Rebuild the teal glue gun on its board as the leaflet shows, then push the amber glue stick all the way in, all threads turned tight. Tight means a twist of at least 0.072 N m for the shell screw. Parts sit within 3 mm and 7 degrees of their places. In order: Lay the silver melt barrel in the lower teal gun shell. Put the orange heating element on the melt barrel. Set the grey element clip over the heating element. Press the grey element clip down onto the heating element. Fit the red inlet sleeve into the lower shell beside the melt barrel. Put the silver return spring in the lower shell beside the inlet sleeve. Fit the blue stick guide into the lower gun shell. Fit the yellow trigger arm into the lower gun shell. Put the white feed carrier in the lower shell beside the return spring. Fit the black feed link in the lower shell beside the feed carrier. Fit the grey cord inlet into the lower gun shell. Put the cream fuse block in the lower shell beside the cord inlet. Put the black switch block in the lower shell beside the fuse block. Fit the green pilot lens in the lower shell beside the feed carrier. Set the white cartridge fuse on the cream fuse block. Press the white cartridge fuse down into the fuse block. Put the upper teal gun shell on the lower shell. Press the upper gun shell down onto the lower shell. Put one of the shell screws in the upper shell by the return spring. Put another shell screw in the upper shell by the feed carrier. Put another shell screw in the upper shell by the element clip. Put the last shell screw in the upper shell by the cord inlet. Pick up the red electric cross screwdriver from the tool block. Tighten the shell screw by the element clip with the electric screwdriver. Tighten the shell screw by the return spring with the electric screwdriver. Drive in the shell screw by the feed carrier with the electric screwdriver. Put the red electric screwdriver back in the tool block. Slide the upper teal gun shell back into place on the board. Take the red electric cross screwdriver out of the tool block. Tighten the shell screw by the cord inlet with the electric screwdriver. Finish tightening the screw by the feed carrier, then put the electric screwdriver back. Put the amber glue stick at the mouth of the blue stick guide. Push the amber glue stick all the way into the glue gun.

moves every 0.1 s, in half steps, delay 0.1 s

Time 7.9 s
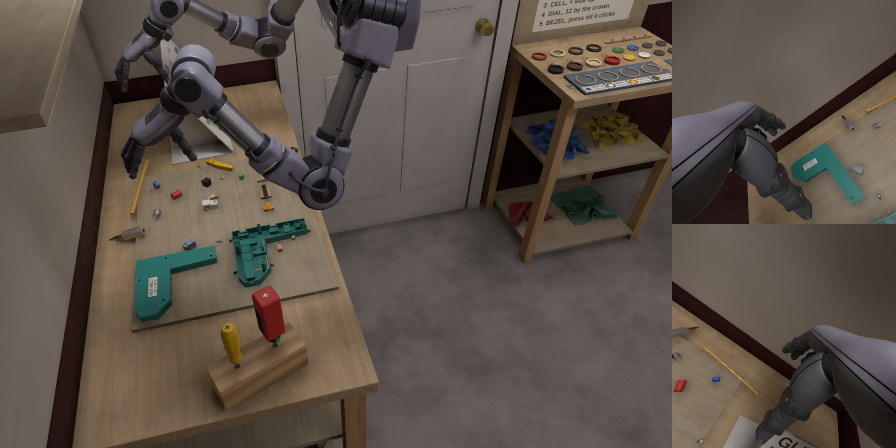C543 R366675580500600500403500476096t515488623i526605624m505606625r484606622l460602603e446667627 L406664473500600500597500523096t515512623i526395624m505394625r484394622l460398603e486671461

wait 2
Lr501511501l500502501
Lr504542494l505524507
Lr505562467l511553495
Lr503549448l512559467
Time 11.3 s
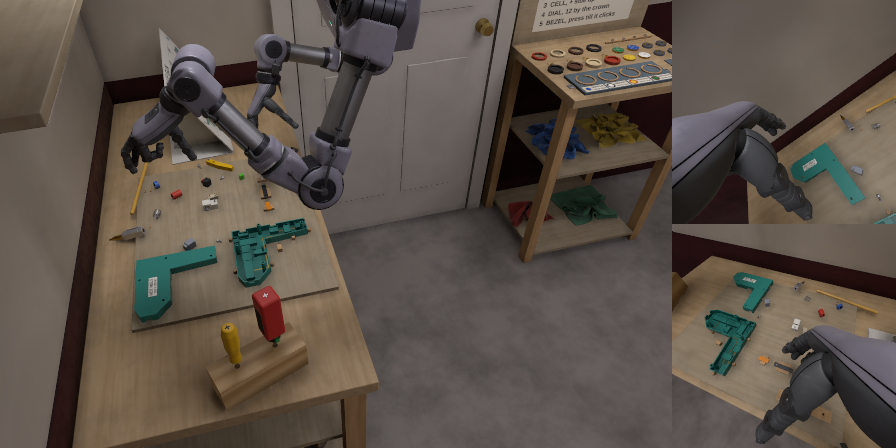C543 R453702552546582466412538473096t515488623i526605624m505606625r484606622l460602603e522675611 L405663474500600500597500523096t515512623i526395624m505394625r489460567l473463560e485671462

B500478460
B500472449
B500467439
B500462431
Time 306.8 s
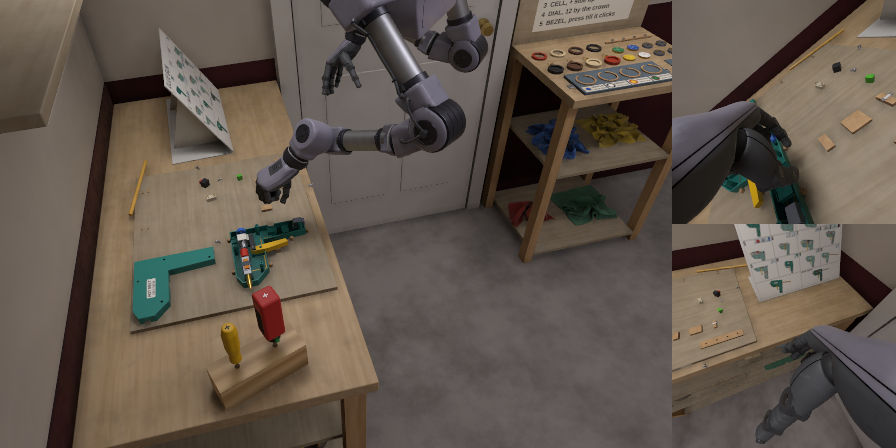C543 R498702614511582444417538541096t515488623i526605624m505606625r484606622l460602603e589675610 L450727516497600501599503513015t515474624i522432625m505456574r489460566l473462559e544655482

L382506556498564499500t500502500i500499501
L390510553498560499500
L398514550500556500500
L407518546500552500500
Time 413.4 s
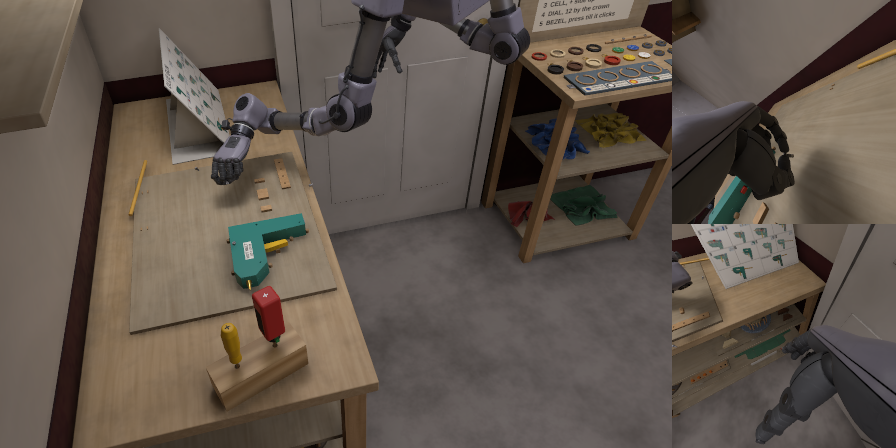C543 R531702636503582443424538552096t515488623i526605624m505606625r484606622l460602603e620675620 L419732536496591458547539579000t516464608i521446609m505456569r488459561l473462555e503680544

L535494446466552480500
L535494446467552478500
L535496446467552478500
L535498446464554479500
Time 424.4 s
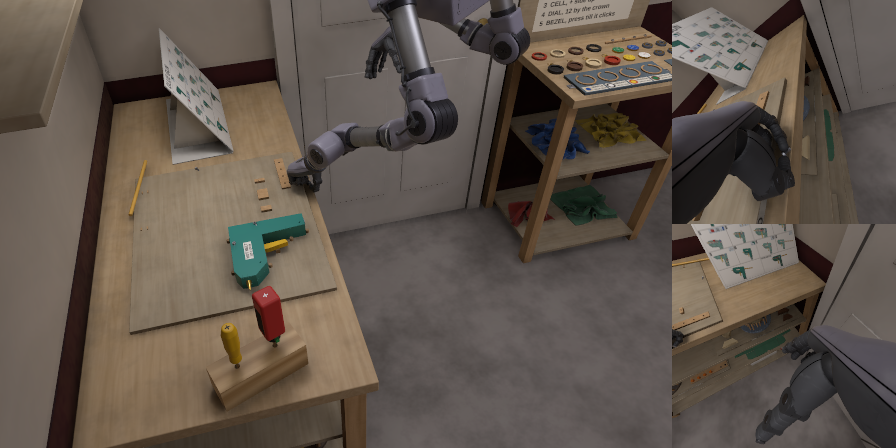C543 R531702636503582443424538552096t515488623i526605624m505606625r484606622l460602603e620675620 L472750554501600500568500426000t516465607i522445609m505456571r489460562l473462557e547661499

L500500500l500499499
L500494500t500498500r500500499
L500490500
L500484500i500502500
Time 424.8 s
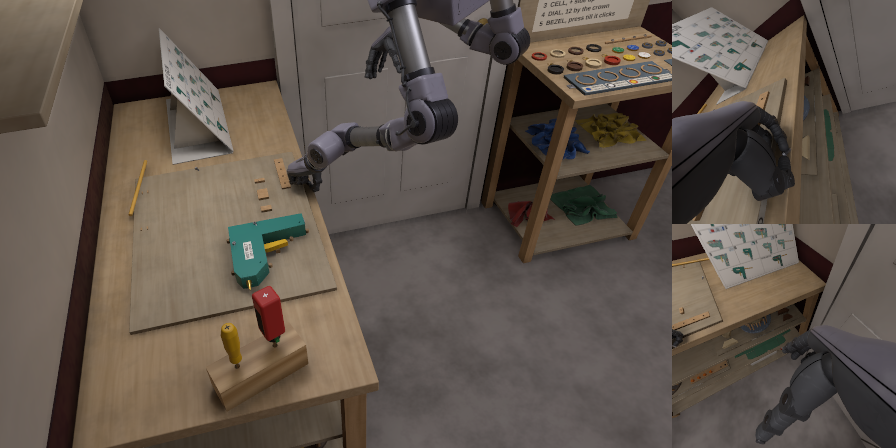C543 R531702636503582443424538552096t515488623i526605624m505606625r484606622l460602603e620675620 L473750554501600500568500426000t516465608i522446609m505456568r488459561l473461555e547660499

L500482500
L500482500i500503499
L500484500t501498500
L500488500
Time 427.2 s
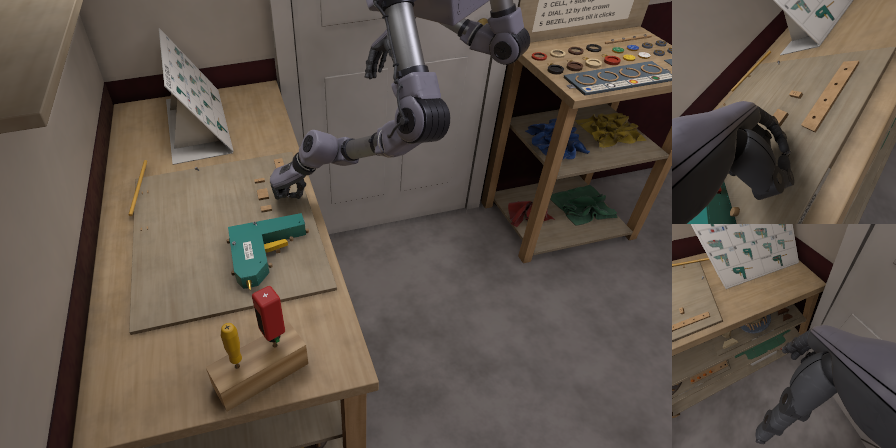C543 R531702636503582443424538552096t515488623i526605624m505606625r484606622l460602603e620675620 L459745537501600501598499478000t515464608i521446610m505456568r488459560l473461555e541656491

L500506500
hold
hold
Li500502499
Lt500499500i500501500
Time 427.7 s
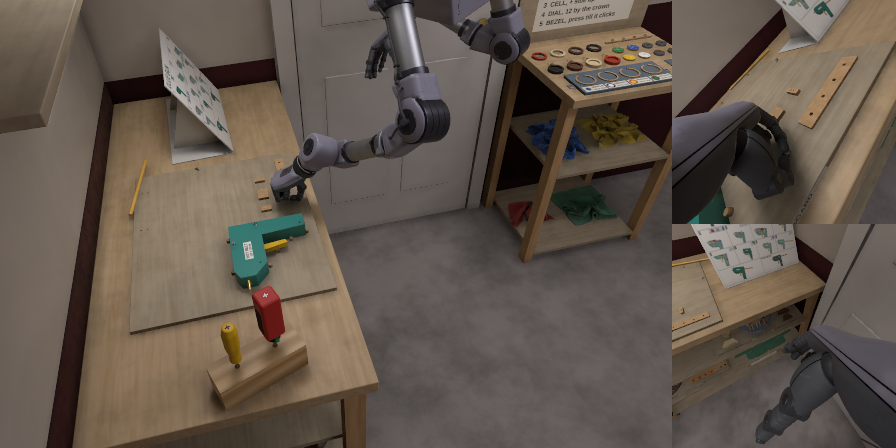C543 R531702636503582443424538552096t515488623i526605624m505606625r484606622l460602603e620675620 L459747537501600500598499478000t515464608i521446610m505456568r488459560l473461555e541657493

Lt500501500i500499500
hold
Lt500502500i500499500
Li500498500
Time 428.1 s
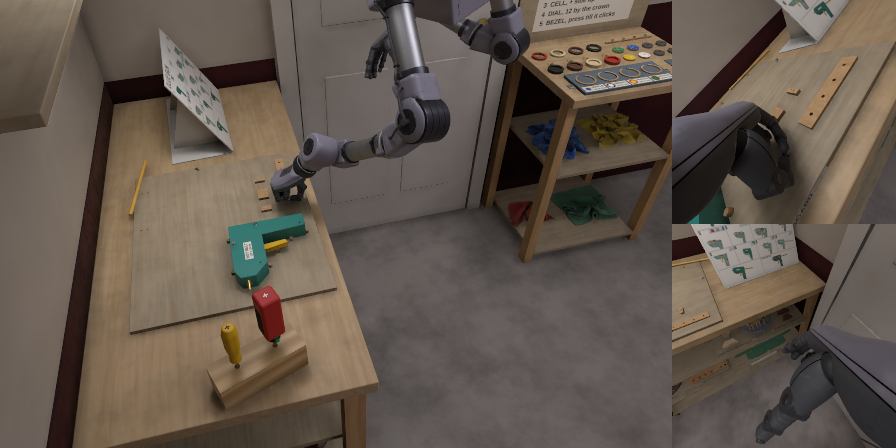C543 R531702636503582443424538552096t515488623i526605624m505606625r484606622l460602603e620675620 L459747537501600500598499478000t515465608i522445610m505456568r488459560l473461555e541657493

Lt500503500i500495500m500500502r500500501l500500501
Lt500506500i501492500m500500504r500501503l500501503
Lt500506500i501492500m500500504r500501504
Lm500500503r500500504l500501503
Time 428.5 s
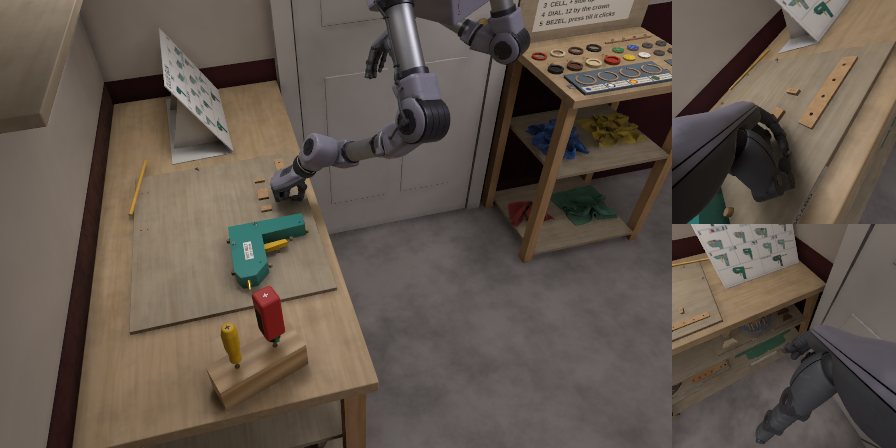C543 R531702636503582443424538552096t515488623i526605624m505606625r484606622l460602603e620675620 L459747537501600500598499478005t515468608i522440610m505457570r489459562l473462557e541657493

Lt500501500i500498500m500500502
hold
Lr500500501
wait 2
L500490500
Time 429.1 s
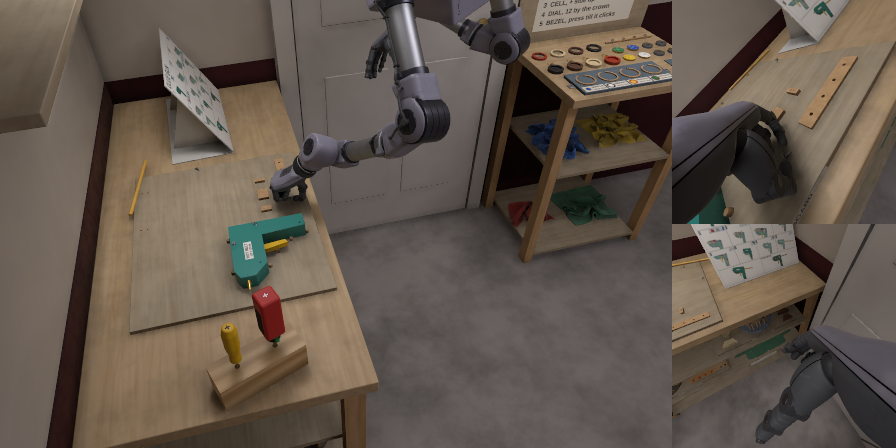C543 R531702636503582443424538552096t515488623i526605624m505606625r484606622l460602603e620675620 L459747537501600500598499478011t515472608i522435610m505457574r489460566l473463559e541657493

L500480500
L500468500
L500462500
L500474500
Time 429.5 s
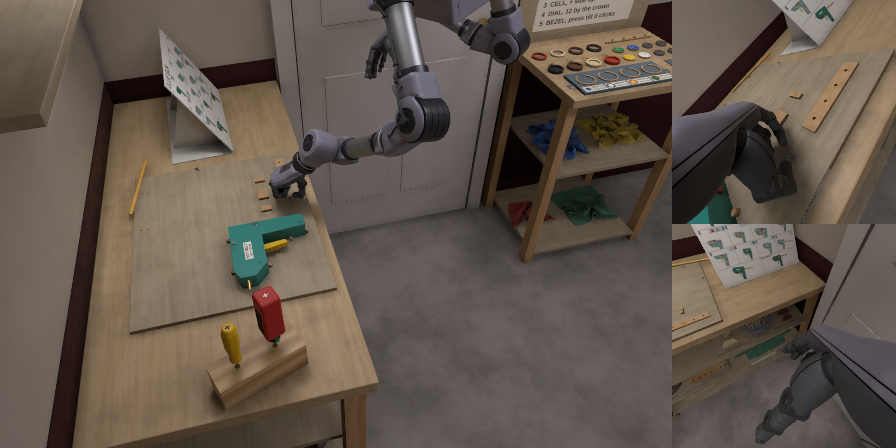C543 R531702636503582443424538552096t515488623i526605624m505606625r484606622l460602603e620675620 L459743537501600500598500478011t515472608i522435610m505457574r489460566l473463559e541654490

hold
hold
L500500500
L500500500500498500500
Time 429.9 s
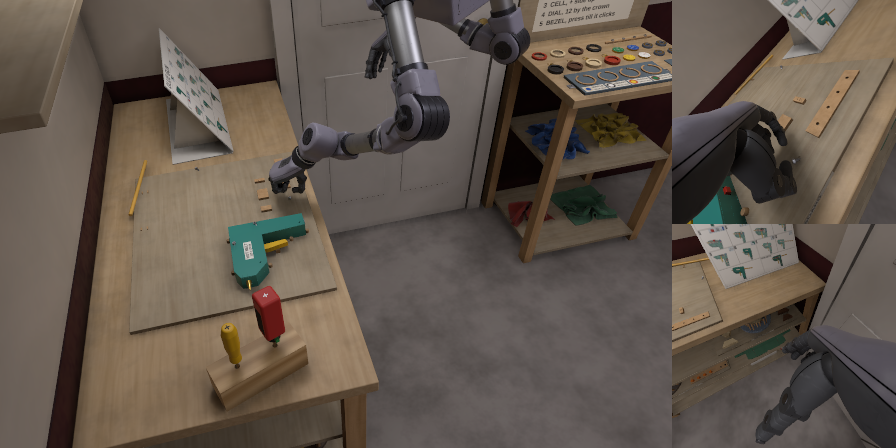C543 R531702636503582443424538552096t515488623i526605624m505606625r484606622l460602603e620675620 L459739537501600500598499478011t515472608i522435610m505457574r489460566l473463559e540652488

L501502498507488498500
L501504498514476496500
L499506496516470494500
L501506498516468494500
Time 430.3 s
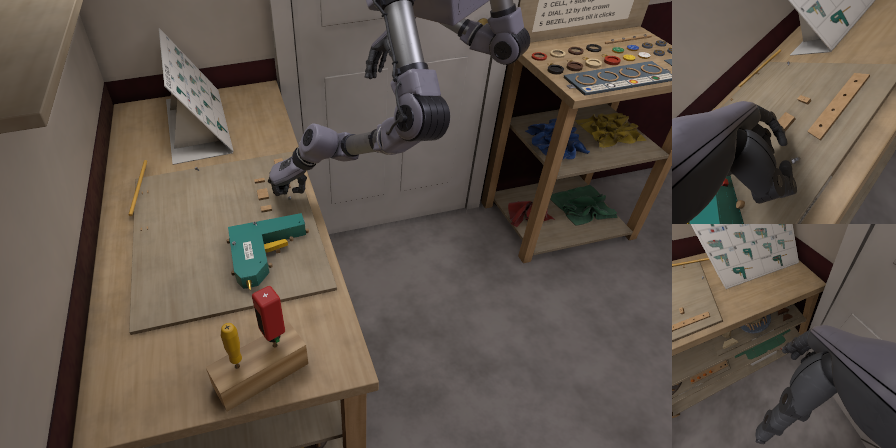C543 R531702636503582443424538552096t515488623i526605624m505606625r484606622l460602603e620675620 L459740537502600507599498490011t515472608i522435610m505457574r489460566l473463559e540652488

L501506498516468494500
L501510496514470494500
L501524498509482497500
L502534501
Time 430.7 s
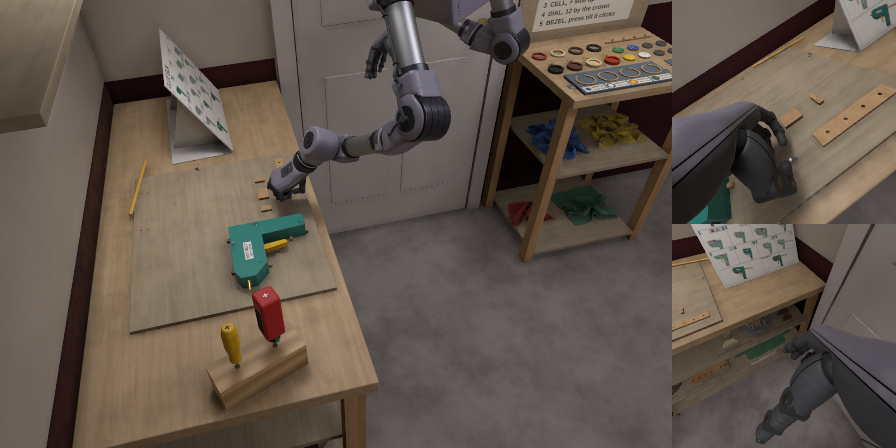C543 R531702636503582443424538552096t515488623i526605624m505606625r484606622l460602603e620675620 L460742536504598519599494512011t515472608i522435610m505457574r489460566l473463559e541653489

L502530501
L500516500500500500500
hold
hold
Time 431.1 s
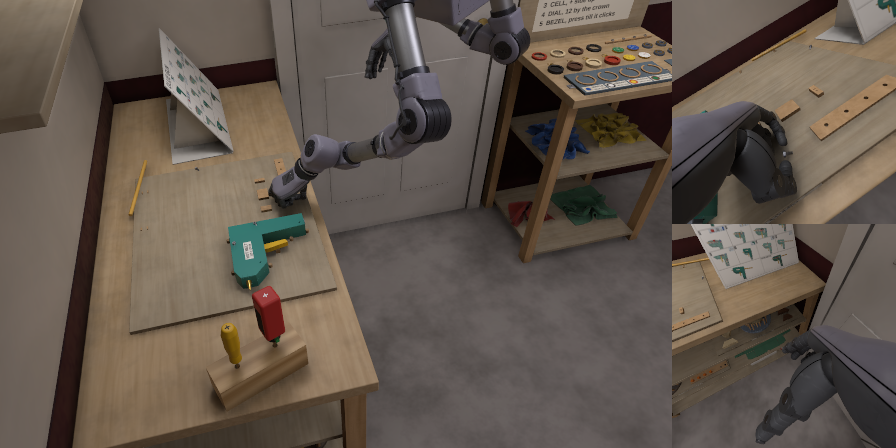C543 R531702636503582443424538552096t515488623i526605624m505606625r484606622l460602603e620675620 L460747537503598520599494512011t515472608i522436609m505457574r489460566l473463559e542657493

hold
Lt500497500i500503500
Lt500495500i499505500
hold
Li499505500
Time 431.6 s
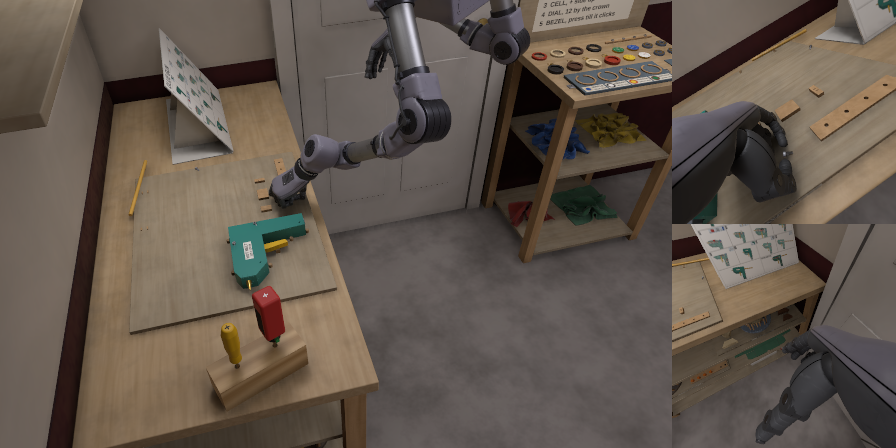C543 R531702636503582443424538552096t515488623i526605624m505606625r484606622l460602603e620675620 L460747537503598520599494512007t515469608i522438609m505457574r489460566l473463559e542657493

Lt500498500i499505500
Lt500498500i499505500
Lt500497500i499505500
Lt500496500i499505500
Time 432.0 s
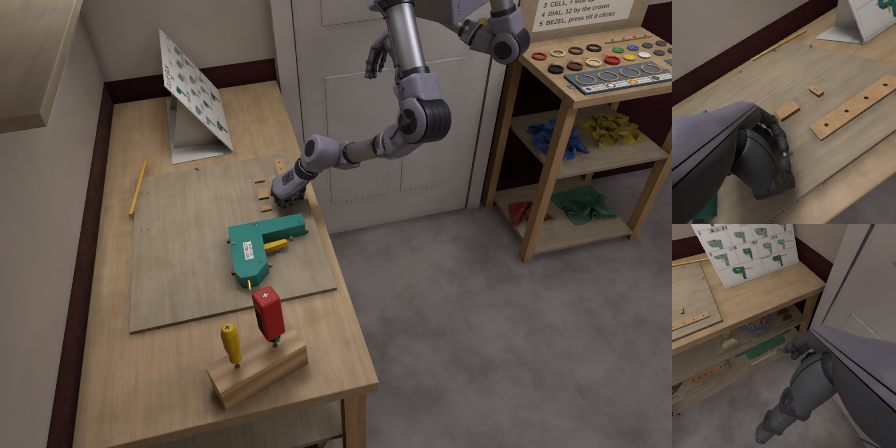C543 R531702636503582443424538552096t515488623i526605624m505606625r484606622l460602603e620675620 L460747537503598520599494512000t515466608i522445610m505457574r489460566l473463559e542657493

L500502500t500500499i500501499
Lt501499499i500501498m500500498r500500498l500500498
Lm500500497r500500497
Lt501496499i500503499m500500497r500500497l500500497
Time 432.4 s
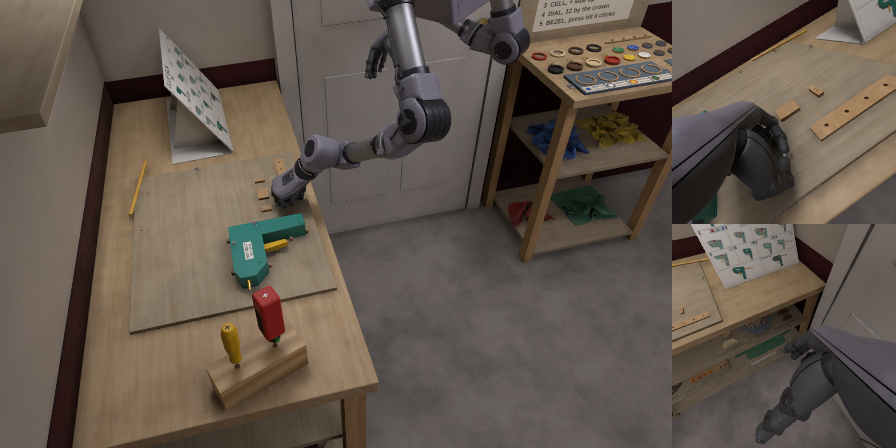C543 R531702636503582443424538552096t515488623i526605624m505606625r484606622l460602603e620675620 L460747537503598520599494512000t515466608i521447609m505457573r489460566l473463559e542657493

L500502500m500500497r500500497
hold
Lm500500498r500499498l500499499
hold
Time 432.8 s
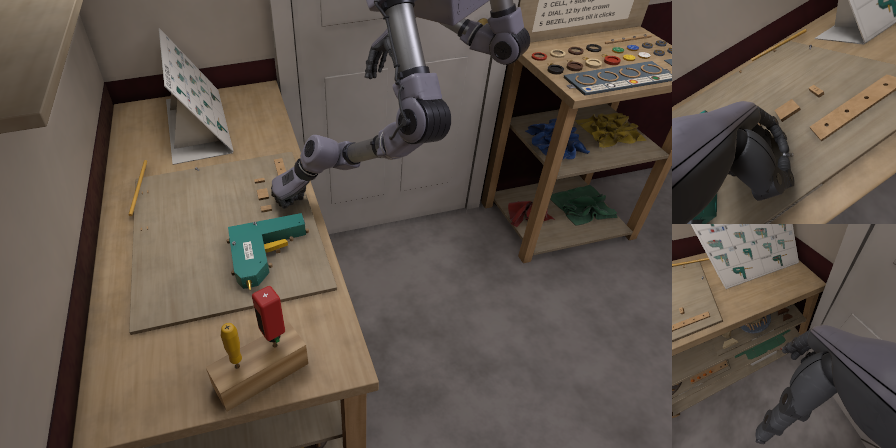C543 R531702636503582443424538552096t515488623i526605624m505606625r484606622l460602603e620675620 L460747537503598520599494512000t515465608i521447609m505457569r489460562l473463556e542657493

hold
hold
L500496500
L500490500
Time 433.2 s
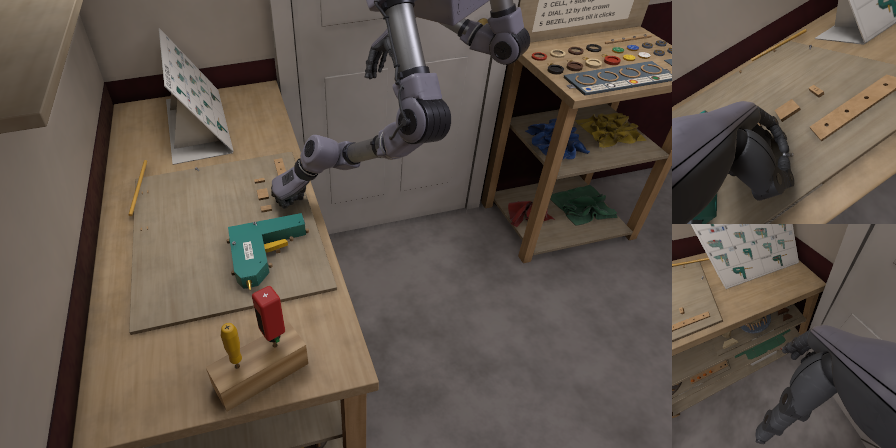C543 R531702636503582443424538552096t515488623i526605624m505606625r484606622l460602603e620675620 L460747537503598520599494512000t515465608i521447609m505457568r488459561l473462555e542657493

L500486500
L500482500
L500482500
L500484500
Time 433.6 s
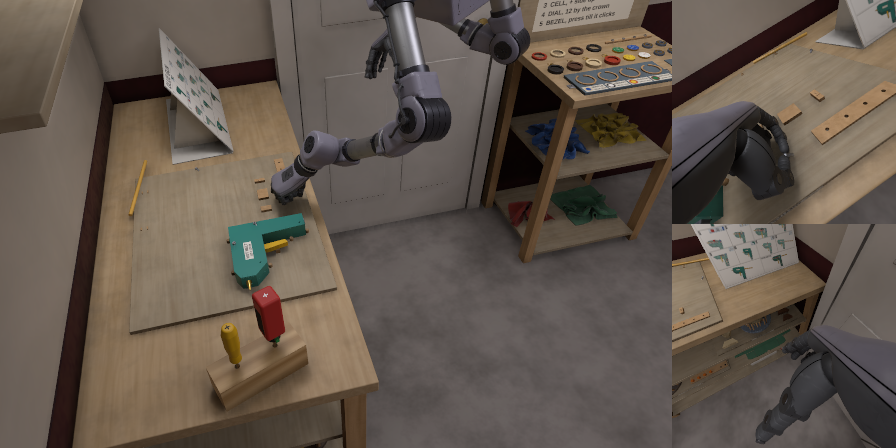C543 R531702636503582443424538552096t515488623i526605624m505606625r484606622l460602603e620675620 L460744537503598520599494512000t515465608i521447610m505457568r488459561l473462555e541655491

L500490500
hold
hold
L496474484484500506500
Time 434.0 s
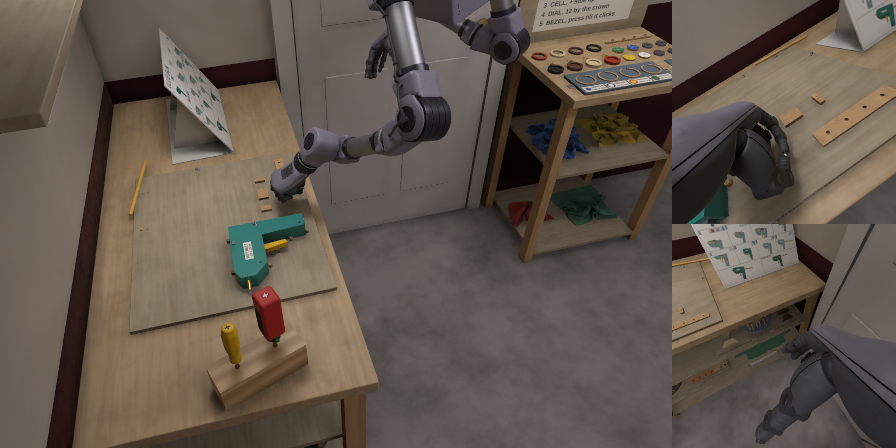C543 R531702636503582443424538552096t515488623i526605624m505606625r484606622l460602603e620675620 L460742537503598520599494512000t515465608i521447610m505457568r488459561l473462555e541653489

L494452465465502513500
L490452449453504519500
L490464443446506526500
L489474438445510530500
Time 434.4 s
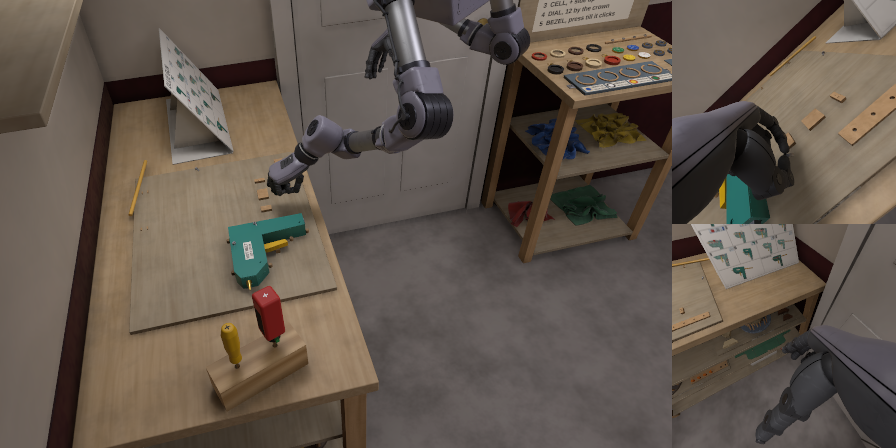C543 R531702636503582443424538552096t515488623i526605624m505606625r484606622l460602603e620675620 L458734528493600493599508510000t515465608i521447610m505457568r488459561l473462555e541650487

L491480433445516532500
L491486431447520530500
L490488428449526531500
L488490428456532531500
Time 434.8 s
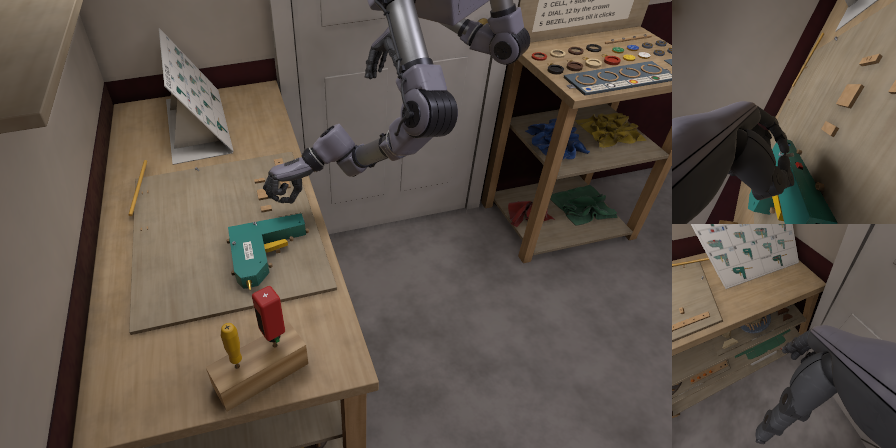C543 R531702636503582443424538552096t515488623i526605624m505606625r484606622l460602603e620675620 L455729512469585458595530490000t515465608i521447610m505457568r488459561l473462555e543648486

L489494424458538529500
L489496424461542526500
L489498424463546520500
L488500419466552515500
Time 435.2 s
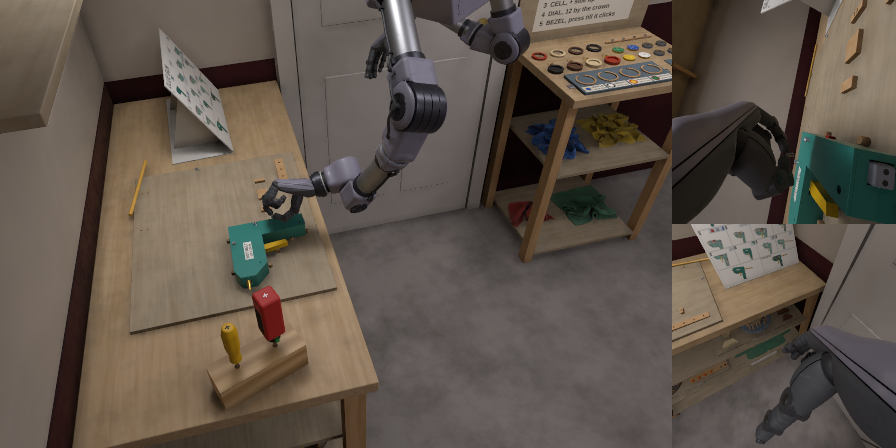C543 R531702636503582443424538552096t515488623i526605624m505606625r484606622l460602603e620675620 L451726495439561449579540454000t515465608i521447610m505457568r488459561l473462555e536641479

L487502417469554507500
L486506419471554498500
L486510419473554492500
L486522427479548487500
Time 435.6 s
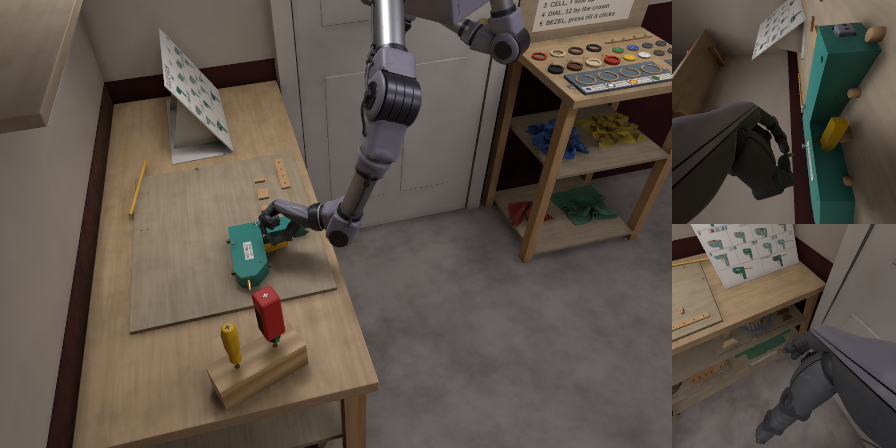C543 R531702636503582443424538552096t515488623i526605624m505606625r484606622l460602603e620675620 L448727478419548466551527418000t515465608i521447610m505457568r488459561l473462555e523633474

L487534444483536487500
L494526469490520491500
L499510489495506494500
hold
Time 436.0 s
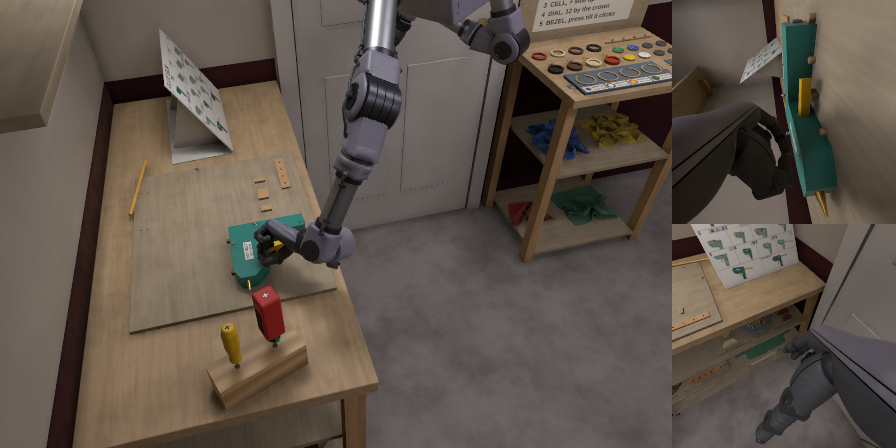C543 R531702636503582443424538552096t515488623i526605624m505606625r484606622l460602603e620675620 L446732469416551480532516407000t515465608i521447610m505457568r488459561l473462555e514636475

hold
L500504500
L501508498
hold
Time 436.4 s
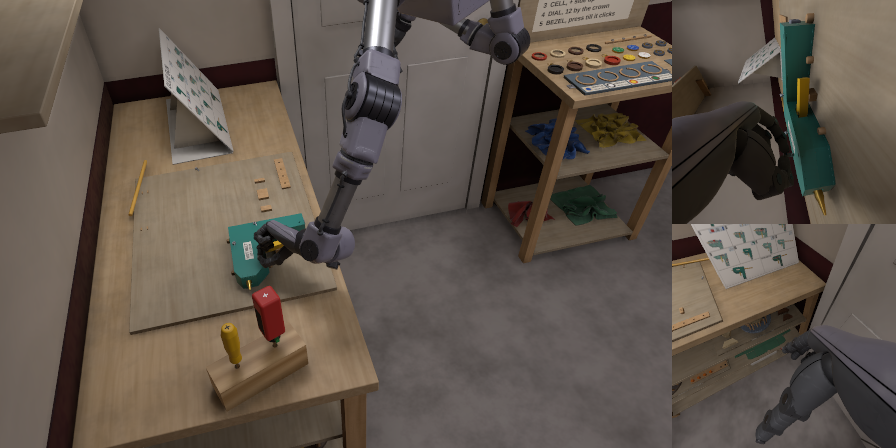C543 R531702636503582443424538552096t515488623i526605624m505606625r484606622l460602603e620675620 L446732468417552479532515407000t515465608i521447610m505457568r488459561l473462555e514636475

hold
hold
L500502500
L501502498
L501502498
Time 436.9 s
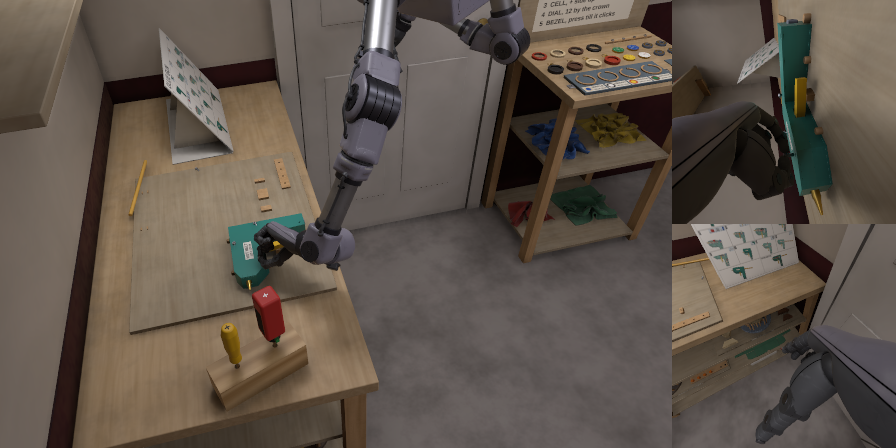C543 R531702636503582443424538552096t515488623i526605624m505606625r484606622l460602603e620675620 L446733468417552479532515407000t515465608i521447610m505457568r488459561l473462555e514637476

L501502498
L500504500
hold
L500502500
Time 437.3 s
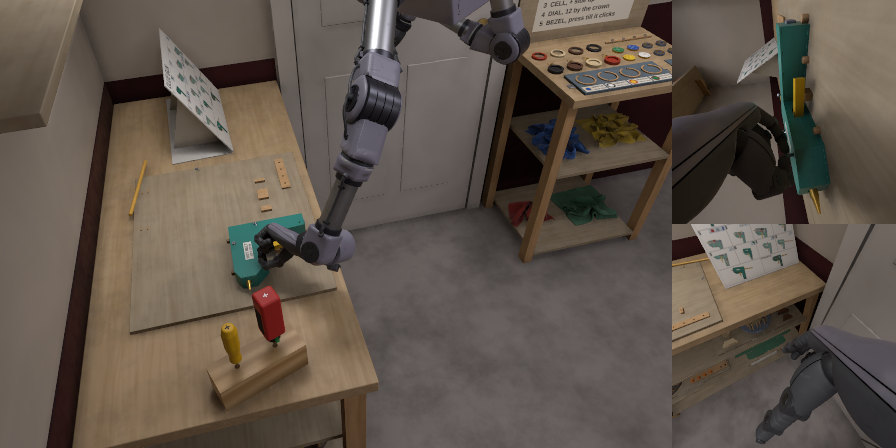C543 R531702636503582443424538552096t515488623i526605624m505606625r484606622l460602603e620675620 L446734468417552479532515407000t515465608i521447610m505457568r488459561l473462555e514637476

L500502500
L500504500
hold
L500502500
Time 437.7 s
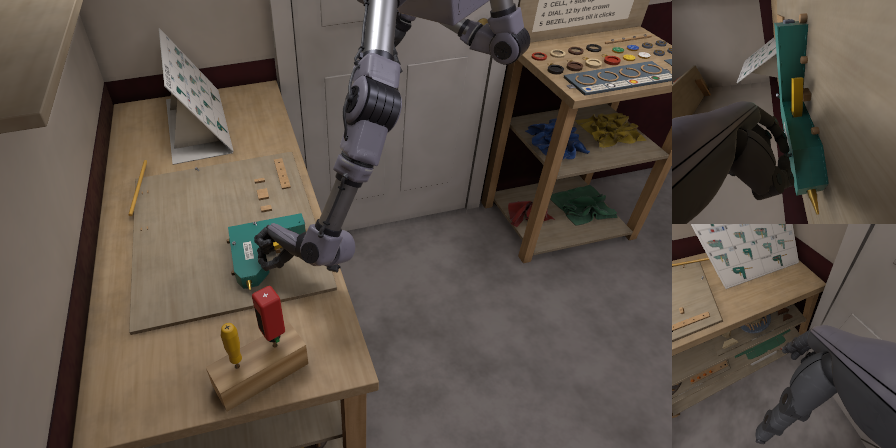C543 R531702636503582443424538552096t515488623i526605624m505606625r484606622l460602603e620675620 L446734468417552479532515407000t515465608i521447610m505457568r488459561l473462555e514638477

hold
hold
hold
hold
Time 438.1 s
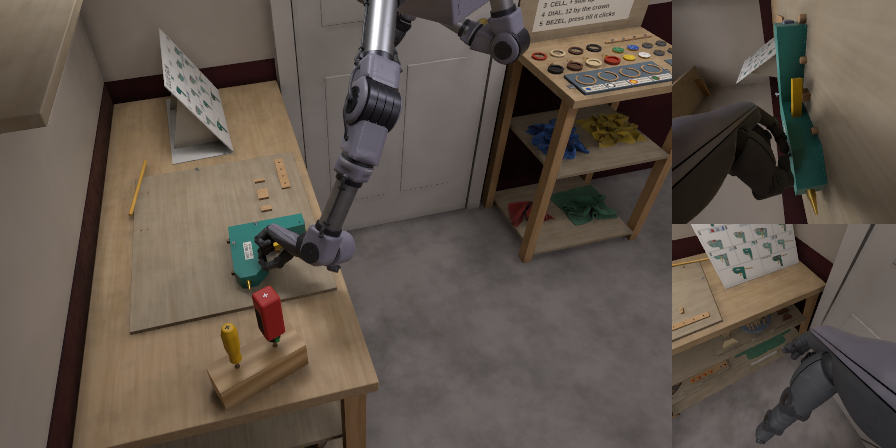C543 R531702636503582443424538552096t515488623i526605624m505606625r484606622l460602603e620675620 L446734468417552479533515407000t515465608i521447610m505457568r488459561l473462555e514638477

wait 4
Lt500498500
Lt500499500i500501500
Lt500501500i500499500
hold
Lt500501500i500499500
Lt500502500i500499500
Lt500503500i500497500
Lt500505500i500493500m500500502r500500501l500500501
Lt500503500m500500504r500501503l500501502
Lt500501500m500500504r500501504l500501503
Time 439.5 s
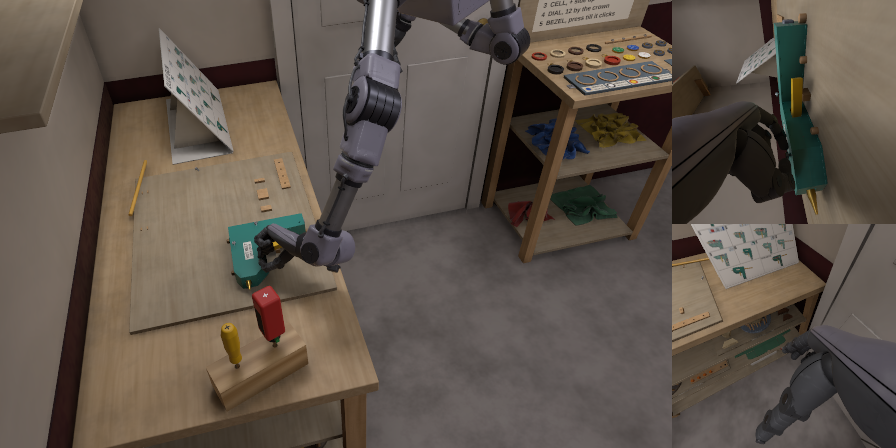C543 R531702636503582443424538552096t515488623i526605624m505606625r484606622l460602603e620675620 L446734468417552479533515407006t515469608i522441610m505457570r488459561l473462556e514638477

Lt500499500m500500503r500501504
Lm500500502l500500502
hold
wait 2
L502492501
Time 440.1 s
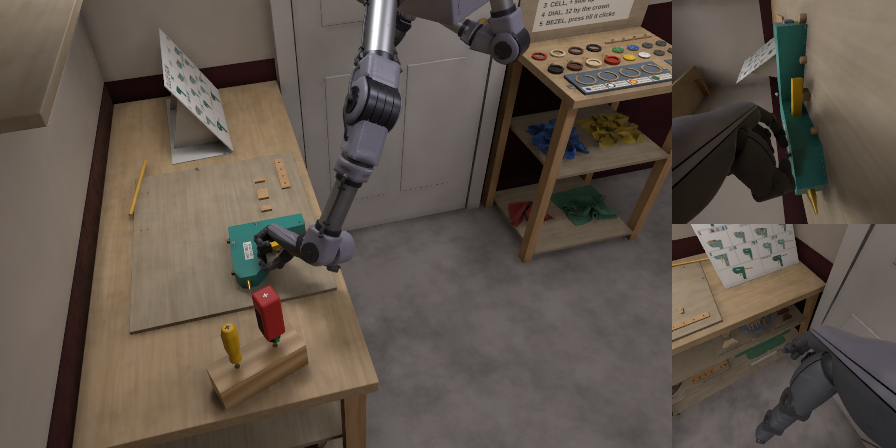C543 R531702636503582443424538552096t515488623i526605624m505606625r484606622l460602603e620675620 L446734468417552479532515407006t515469608i522438610m505457574r489460566l473462559e514638477

L504484501
L508474500
L512468503
L510476503
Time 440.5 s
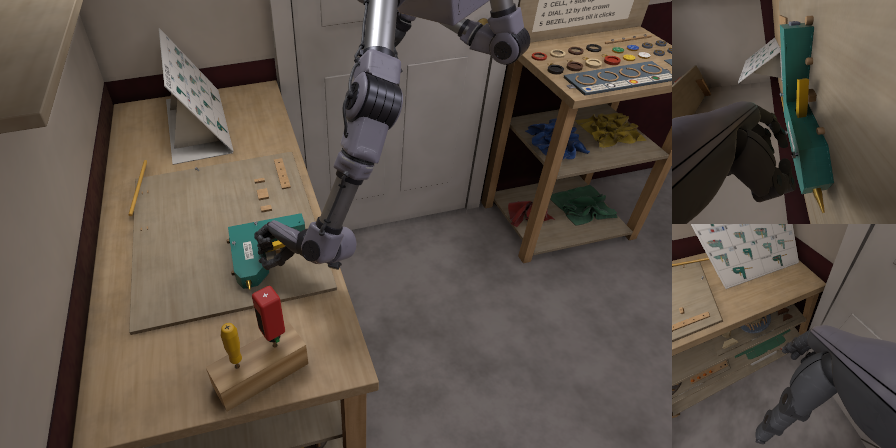C543 R531702636503582443424538552096t515488623i526605624m505606625r484606622l460602603e620675620 L447731468417552479533515407006t515469608i522438610m505457574r489460566l473462559e514634475

hold
hold
hold
L495494524499484518500t500501500i500499500
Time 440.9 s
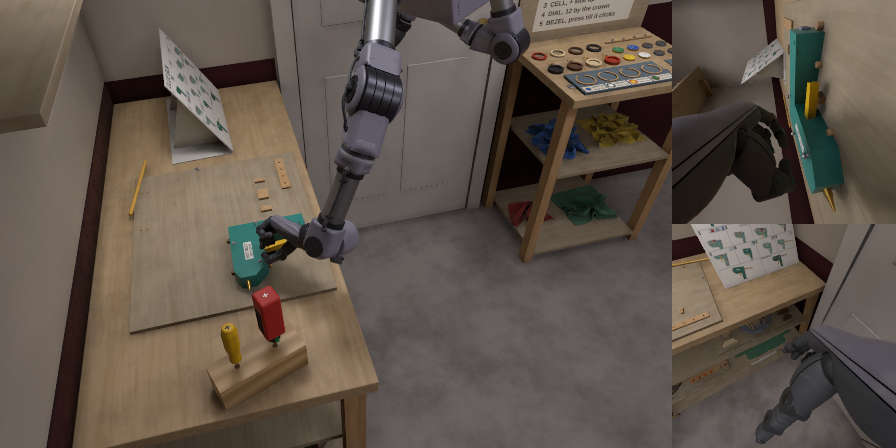C543 R531702636503582443424538552096t515488623i526605624m505606625r484606622l460602603e620675620 L448728469417552479533515407006t515469608i522438610m505457574r489460566l473462559e514630473

L489488545497464537500
L481492542496450534500i500499500
L467494521495444526500
L454496486491440516500
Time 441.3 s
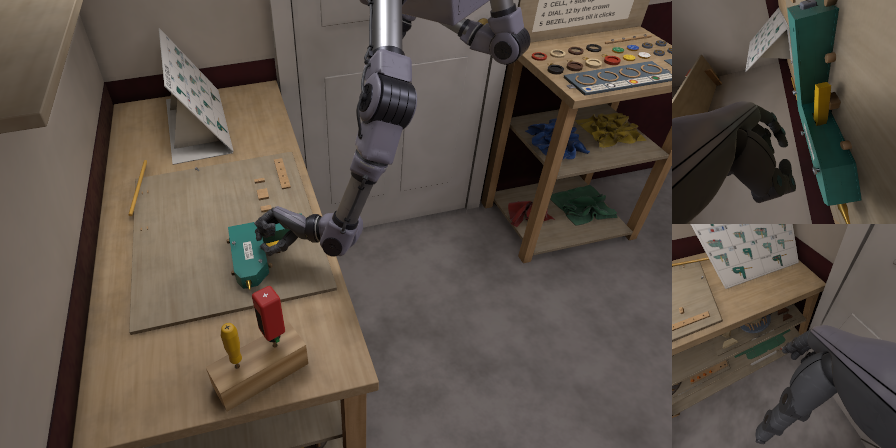C543 R531702636503582443424538552096t515488623i526605624m505606625r484606622l460602603e620675620 L446726474416536460549521415008t515470608i522438610m505457574r489460566l473462559e522636475

L456500452488438507500
L469500428484438497500
L483502422482438491500
L491502431486438485500
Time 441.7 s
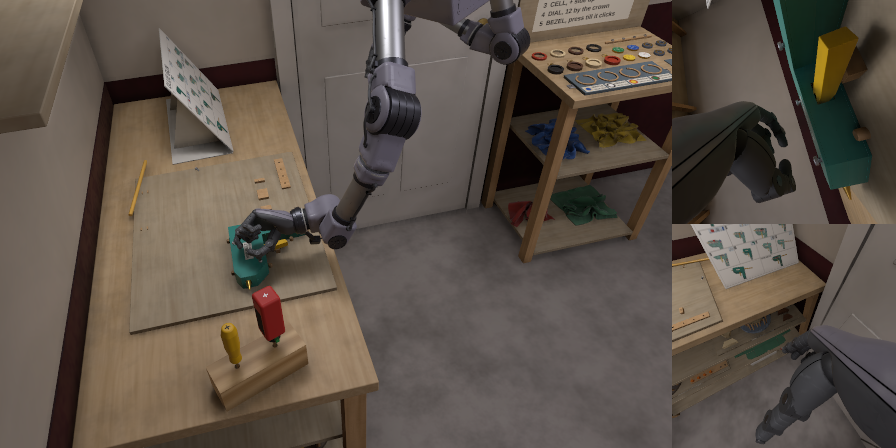C543 R531702636503582443424538552096t515488623i526605624m505606625r484606622l460602603e620675620 L438725464441526424580518443008t515470608i522437610m505457574r489460566l473462559e524645480

L494504444489438480500
L492504462493444473500
L490506478496448465500
L483506493500454456500
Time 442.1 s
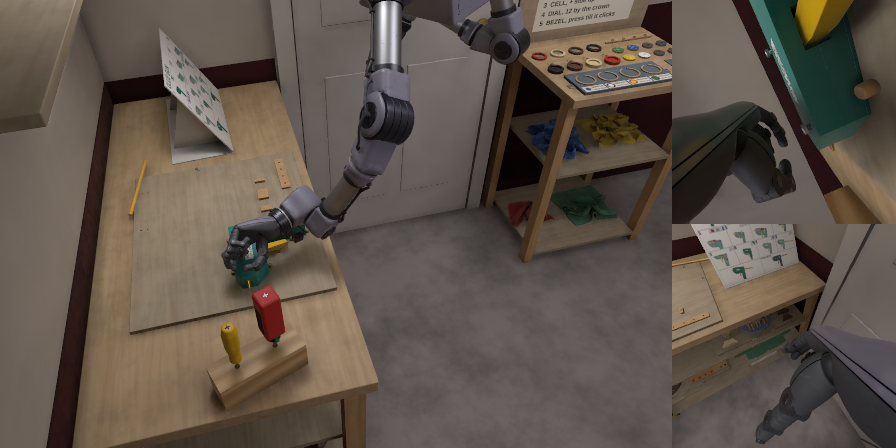C543 R531702636503582443424538552096t515488623i526605624m505606625r484606622l460602603e620675620 L438726451483524405598501483008t515470608i522437610m505457574r489460566l473462559e521651485

L479508506508464450500
L473506521514478444500
L468506537522488440500
L464506552528498441500
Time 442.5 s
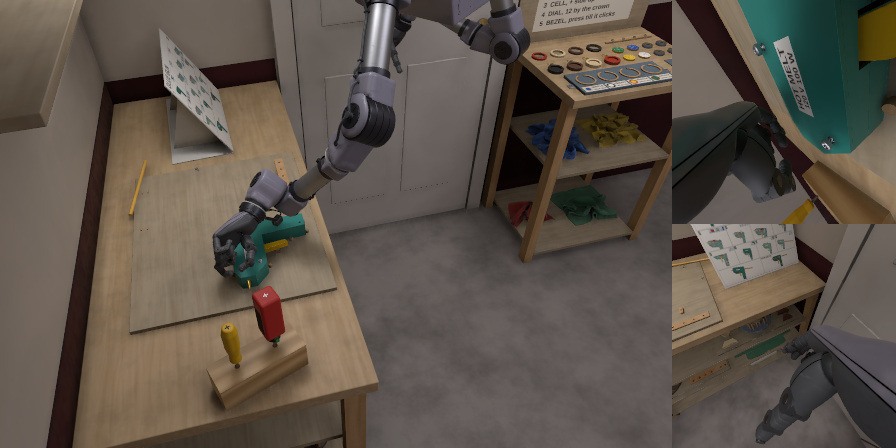C543 R531702636503582443424538552096t515488623i526605624m505606625r484606622l460602603e620675620 L435728452518528406594465507008t515470608i522437610m505457574r489460566l473462559e511653488

L462506566532508447500
L458506586539518453500
L458506600543522461500
L463506610543524469500
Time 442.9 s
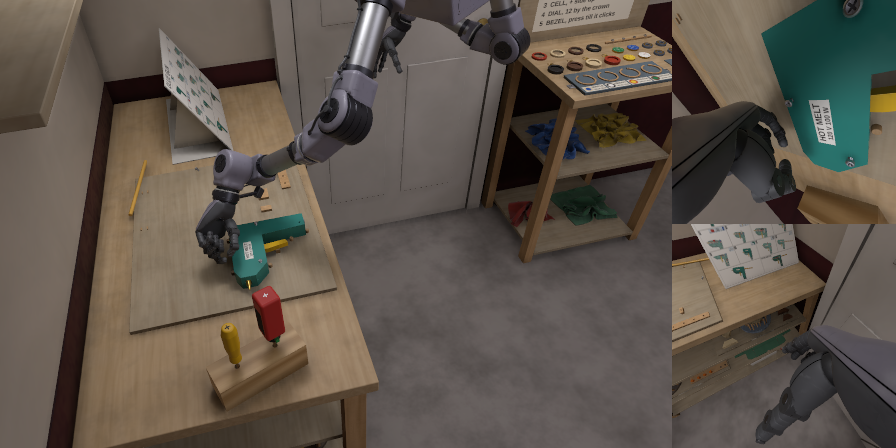C543 R531702636503582443424538552096t515488623i526605624m505606625r484606622l460602603e620675620 L427730467527541413572432490008t515470608i522437610m505457574r489460566l473462559e499652491

L469506620542526477500
L481504622541524483500
L490504626542524483500
L502504628542522485500
